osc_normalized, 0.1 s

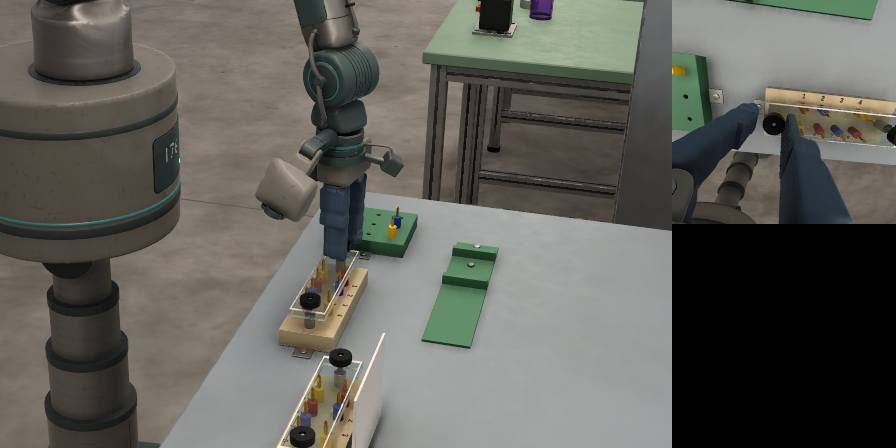R 464 -261 66, 1 0 -100, -31 -95 0, 33. Camera 601 -1638 752, -9 90 -43, 99 11 3

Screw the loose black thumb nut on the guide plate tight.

[0.005, -0.004, 0.005, 0.000, 0.002, 0.051, 0.12]
